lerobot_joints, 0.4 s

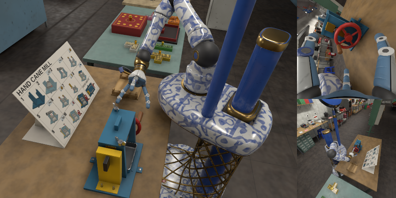R joints 34 60 43 134 43 40 24, 253 255 137, -42 85 -32, 13 -29 -95, 142, tips 0 -82 146, 71 41 147, -71 41 147. Torso joints 573. Base. Camera -218 883 807, 40 -65 -65, -81 -58 8
{"j1.pos": 33.9, "j2.pos": 59.9, "j3.pos": 43.2, "j4.pos": 134.4, "j5.pos": 43.4, "j6.pos": 39.8, "j7.pos": 23.6, "grip.pos": 100, "thumb_x.pos": 0.0, "thumb_y.pos": -82.5, "thumb_z.pos": 146.3, "index_x.pos": 71.5, "index_y.pos": 41.2, "index_z.pos": 146.9, "middle_x.pos": -70.9, "middle_y.pos": 40.9, "middle_z.pos": 146.8, "t1.pos": 572.8, "forward.pos": 0.0, "left.pos": 0.0, "turn_left.pos": 0.0}

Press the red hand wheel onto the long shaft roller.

{"done": true}
